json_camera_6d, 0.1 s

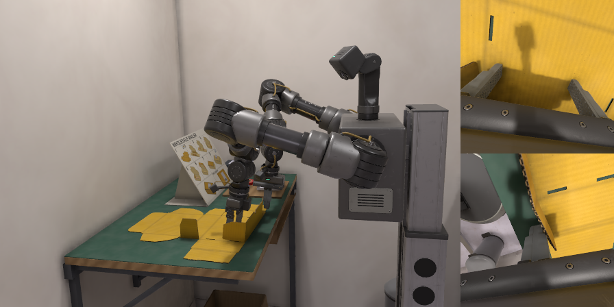R 138 194 1624, -7 98 20, -95 -12 28, 0. L 11 254 1468, -13 96 24, 29 -20 93, 110. Base. Camera 553, -4 -98 -20
{"right": {"position": [0.138, 0.194, 1.624], "rotation": [-0.296, 0.174, -0.939, -0.953, -0.124, 0.278], "gripper": 0.000}, "left": {"position": [0.011, 0.254, 1.468], "rotation": [-0.947, -0.191, 0.257, 0.294, -0.199, 0.935], "gripper": 0.110}, "base": [0.000, 0.000, 0.000]}

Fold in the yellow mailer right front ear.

{"right": {"position": [0.106, 0.184, 1.614], "rotation": [-0.295, 0.121, -0.948, -0.945, -0.182, 0.271], "gripper": 0.000}, "left": {"position": [0.011, 0.264, 1.468], "rotation": [-0.948, -0.185, 0.260, 0.295, -0.197, 0.935], "gripper": 0.110}, "base": [0.000, 0.000, 0.000]}
